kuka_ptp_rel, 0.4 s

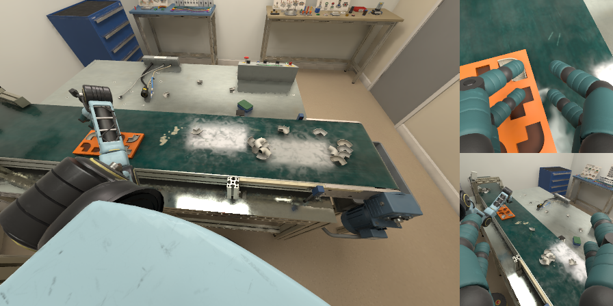R joints 54 54 8 109 -49 86 -112, 367 -213 533, 17 97 -16, 98 -16 9, 112, tips 19 -66 131, 19 66 131, -19 66 131, -19 -66 131. L joints 6 33 54 86 -16 -82 130, 260 790 97, -9 71 -70, 99 13 0, 25, tips 19 21 131, 19 -21 131, -19 -21 131, -19 21 131. Torso joints 770. Base. Head 30 55. Camera 115 37 559, 50 29 -82, 50 -87 0

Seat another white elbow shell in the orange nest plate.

R: PTP_REL {A1 -0.12, A2 -0.02, A3 0.06, A4 0.06, A5 -0.02, A6 -0.01, A7 -0.03}
L: PTP_REL {A1 -7.73, A2 -8.21, A3 -4.32, A4 18.44, A5 12.28, A6 -0.56, A7 -11.59}
L: GRIP(25.9)
